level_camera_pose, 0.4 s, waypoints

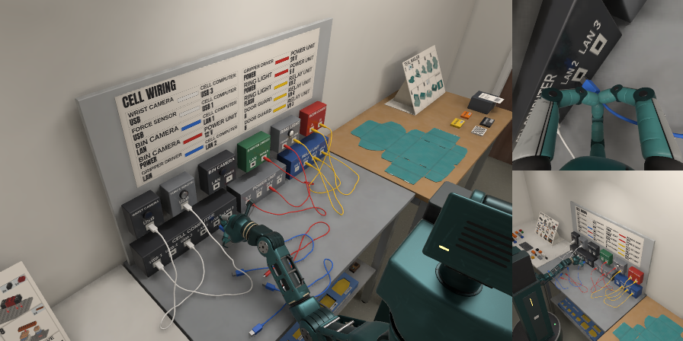R -94 937 871, -46 70 54, 56 70 -43, 0, tips 0 -6 135, 8 5 137, -8 5 137. Base. Camera 976, 1 61 79, 100 -1 0
R476734468454570554556570457000t500500500i500500500m500500500 B500500500

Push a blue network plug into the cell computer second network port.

R475734470455570555557570457000t500510492i482490484m518490484
